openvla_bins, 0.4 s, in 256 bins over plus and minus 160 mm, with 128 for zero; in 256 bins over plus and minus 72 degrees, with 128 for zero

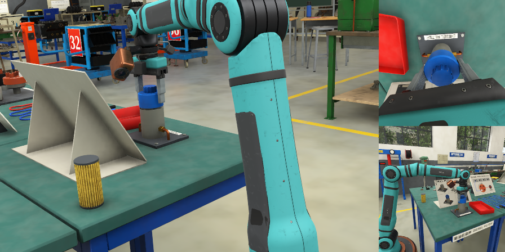R -115 -85 1381, 6 96 28, 79 12 -60, 73. Base. Camera 423, -6 -96 -28

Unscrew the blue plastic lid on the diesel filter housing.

128 127 128 125 87 116 199 128 128 128
